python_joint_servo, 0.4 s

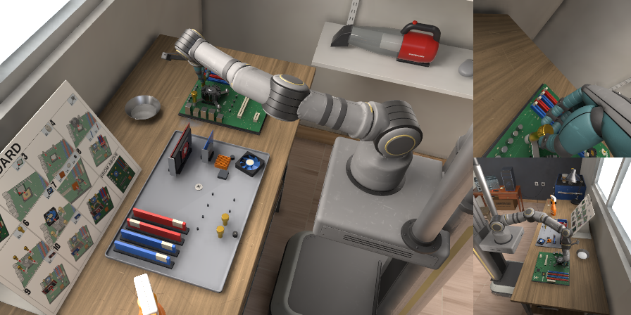R joints -19 74 -70 56 31 66 68, 602 -190 64, 1 0 -100, -1 -100 0, 9, tips 8 28 104, 18 49 105, 2 50 105. Torso joints 489. Base. Camera 207 797 926, 18 -63 -76, -95 -31 3
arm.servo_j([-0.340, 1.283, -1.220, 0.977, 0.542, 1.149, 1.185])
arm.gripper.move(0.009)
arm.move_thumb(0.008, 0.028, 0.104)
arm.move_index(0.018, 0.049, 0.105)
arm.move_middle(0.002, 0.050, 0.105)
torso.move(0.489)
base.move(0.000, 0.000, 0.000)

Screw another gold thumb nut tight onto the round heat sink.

arm.servo_j([-0.340, 1.282, -1.221, 0.981, 0.541, 1.153, 1.187])
arm.gripper.move(0.016)
arm.move_thumb(0.008, 0.024, 0.103)
arm.move_index(0.017, 0.053, 0.104)
arm.move_middle(0.002, 0.053, 0.105)
